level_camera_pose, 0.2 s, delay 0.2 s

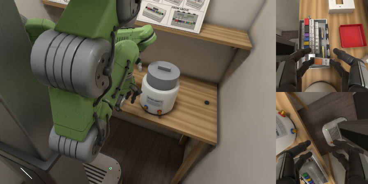R -20 525 485, 0 100 0, -68 0 -73, 58, tips 19 -37 146, 18 37 146, -18 37 147, -18 -37 146. L -46 514 718, -41 89 19, 42 0 91, 58, tips 18 37 146, 18 -36 147, -18 -29 149, -18 28 149. Base. Camera 1442, 6 68 73, 100 -8 0
R495631371500600500432500427058t500500500i500500500m500500500r500500500 L488629430459589519542500591058t500500500i500500500m500500500r500500500 B500500500

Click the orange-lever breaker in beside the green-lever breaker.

Rr500499500 L483635418450586507530510595058m500513498r500486497
